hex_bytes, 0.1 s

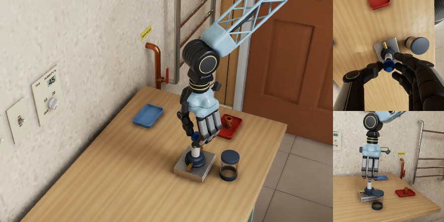R 91 942 1110, 0 100 -1, 70 0 -72, 29, tips 0 -26 175, 30 22 177, 0 26 179, -30 22 177. Camera 1083, 0 61 79, 100 0 0

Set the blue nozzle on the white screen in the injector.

8077FC821800800800E79800800800800800800800800800800800800
